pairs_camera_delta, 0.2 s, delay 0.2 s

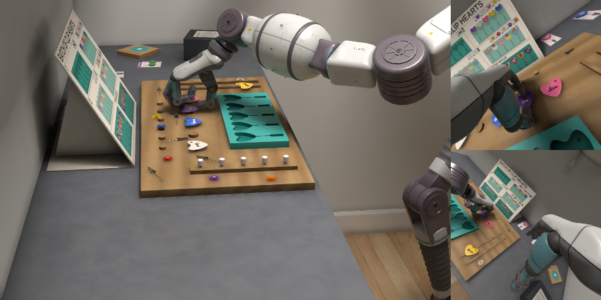R -11 -480 2154, 0 92 40, -88 19 -43, 119, tips 21 -14 152, 30 130 154, 6 130 155. L -90 -103 1936, -2 92 40, 99 -2 10, 16, tips 24 -32 134, 26 -82 135, 8 -55 85. Camera 696, 0 -92 -40

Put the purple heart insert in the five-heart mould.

R: position x=+0 y=+0 z=+0 | L: position x=+7 y=-13 z=-23 rotation rx=+0.9 ry=-0.1 rz=+0.2 grip=-3 thumb thumb_x=+0 thumb_y=-2 thumb_z=-1 index index_x=+0 index_y=+3 index_z=-1 middle middle_x=+0 middle_y=+0 middle_z=+0
